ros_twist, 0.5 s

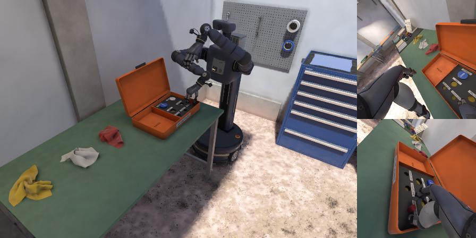R 511 68 870, 8 -3 -100, 94 -32 9, 38, tips 15 21 125, 24 73 125, 6 73 126, -10 40 66, -21 39 60. L 598 129 1217, 0 0 -100, -100 0 0, 96, tips 15 12 123, 21 -106 124, 4 -106 125, -13 -107 122, -28 -104 102. Base. Camera 1666 1096 1803, -57 -58 -58, -71 70 1

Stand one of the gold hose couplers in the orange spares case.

right_twist: {linear: {x: -0.055, y: -0.093, z: 0.086}, angular: {x: 0.03, y: 0.10, z: 0.18}}
right_gripper: {position: 0.038}
right_thumb: {thumb_x: 0.000, thumb_y: 0.000, thumb_z: 0.000}
right_index: {index_x: 0.000, index_y: 0.000, index_z: 0.000}
right_middle: {middle_x: 0.000, middle_y: 0.000, middle_z: 0.000}
right_ring: {ring_x: 0.000, ring_y: 0.000, ring_z: 0.000}
right_little: {little_x: 0.000, little_y: 0.000, little_z: 0.000}
left_twist: {linear: {x: 0.000, y: 0.000, z: 0.000}, angular: {x: 0.00, y: 0.00, z: 0.00}}
left_gripper: {position: 0.096}
left_thumb: {thumb_x: 0.000, thumb_y: 0.000, thumb_z: 0.000}
left_index: {index_x: 0.000, index_y: 0.000, index_z: 0.000}
left_middle: {middle_x: 0.000, middle_y: 0.000, middle_z: 0.000}
left_ring: {ring_x: 0.000, ring_y: 0.000, ring_z: 0.000}
left_little: {little_x: 0.000, little_y: 0.000, little_z: 0.000}
cmd_vel: {linear: {x: 0.000, y: 0.000}, angular: {z: 0.000}}
